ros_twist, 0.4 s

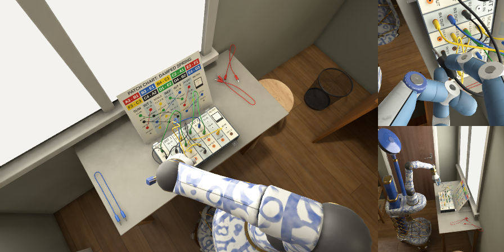R 404 133 220, 19 -23 -95, 70 -64 30, 19, tips 0 28 102, 10 8 146, -9 6 146. Base. Camera 262 213 995, 30 -22 -93, -57 -82 1

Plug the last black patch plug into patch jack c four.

twist: {linear: {x: 0.020, y: -0.149, z: -0.091}, angular: {x: -0.68, y: -0.80, z: -0.04}}
gripper: {position: 0.021}
thumb: {thumb_x: 0.000, thumb_y: 0.000, thumb_z: 0.000}
index: {index_x: 0.000, index_y: 0.000, index_z: 0.000}
middle: {middle_x: 0.000, middle_y: 0.000, middle_z: 0.000}
cmd_vel: {linear: {x: 0.000, y: 0.000}, angular: {z: 0.000}}
